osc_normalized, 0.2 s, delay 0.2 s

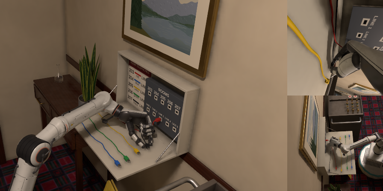R 662 214 16, 24 -81 -53, 96 28 0, 8, tips 22 44 176, 23 84 178, 9 62 105, -14 57 94, -30 56 84. Base. Camera 298 -845 821, 27 86 -44, 96 -26 7

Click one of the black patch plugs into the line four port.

[-0.004, 0.005, 0.052, -0.001, -0.002, 0.029, 0.97, 0.000, -0.018, 0.001, -0.001, 0.012, -0.004, 0.000, 0.000, 0.000, 0.000, 0.000, 0.000, 0.000, 0.000, 0.000, 0.000, 0.000, 0.000]
